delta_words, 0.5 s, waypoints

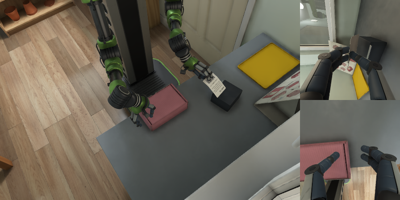R -116 999 493, 9 98 -15, -83 0 -55, 52, tips 0 -35 145, 12 35 147, -12 34 147. L 209 968 694, 71 23 -66, -16 97 16, 0, tips 0 6 144, 12 -7 146, -12 -7 146. Base. Camera 1845, -8 86 51, 100 9 0

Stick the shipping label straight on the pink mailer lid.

R right 15 away 5t500500500i500500500m500500500 L right 0t500494497i500506498m500505498 B496487500
